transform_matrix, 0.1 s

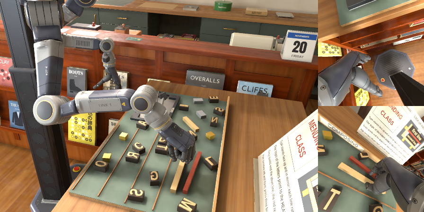R 535 -408 57, 3 -1 -100, 97 -23 3, 14, tips 15 26 124, 15 67 125, 6 44 74, -10 40 66, -22 39 60. L 164 126 -9, -52 -22 -82, -84 -4 54, 96, tips 15 12 123, 21 -106 124, 4 -106 125, -13 -107 122, -28 -104 102. Base. Camera 492 -1079 645, -4 86 -51, 100 6 3
right matrix: 0.227 0.974 0.027 0.535 0.974 -0.227 -0.007 -0.408 -0.001 0.028 -1.000 0.057; gripper: 0.014; thumb: 0.015 0.026 0.124; index: 0.015 0.067 0.125; middle: 0.006 0.044 0.074; ring: -0.010 0.040 0.066; little: -0.022 0.039 0.060
left matrix: 0.149 -0.840 -0.521 0.164 -0.974 -0.035 -0.222 0.126 0.168 0.541 -0.824 -0.009; gripper: 0.096; thumb: 0.015 0.012 0.123; index: 0.021 -0.106 0.124; middle: 0.004 -0.106 0.125; ring: -0.013 -0.107 0.122; little: -0.028 -0.104 0.102
base: 0.000 0.000 0.000

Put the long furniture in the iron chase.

right matrix: 0.227 0.974 0.027 0.535 0.974 -0.227 -0.007 -0.408 -0.001 0.028 -1.000 0.049; gripper: 0.013; index: 0.015 0.066 0.125; ring: -0.010 0.041 0.066; little: -0.021 0.039 0.060
left matrix: 0.149 -0.841 -0.521 0.164 -0.974 -0.035 -0.222 0.126 0.169 0.540 -0.824 -0.009
